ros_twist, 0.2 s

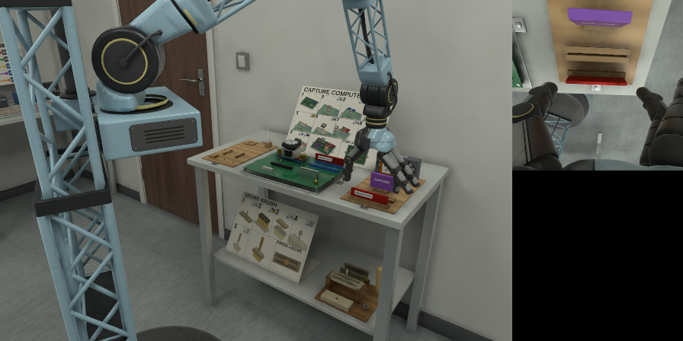R 720 -48 77, 1 -1 -100, 45 -89 1, 136, tips 0 -81 176, 30 124 157, 0 79 178, -30 125 157. Base. Camera -48 -911 570, 37 85 -38, 91 -41 -2

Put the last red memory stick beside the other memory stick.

twist: {linear: {x: 0.000, y: 0.004, z: -0.086}, angular: {x: 0.00, y: 0.00, z: 0.00}}
gripper: {position: 0.136}
thumb: {thumb_x: 0.000, thumb_y: 0.000, thumb_z: 0.000}
index: {index_x: 0.000, index_y: 0.000, index_z: 0.000}
middle: {middle_x: 0.000, middle_y: 0.000, middle_z: 0.000}
ring: {ring_x: 0.000, ring_y: 0.000, ring_z: 0.000}
cmd_vel: {linear: {x: 0.000, y: 0.000}, angular: {z: 0.00}}
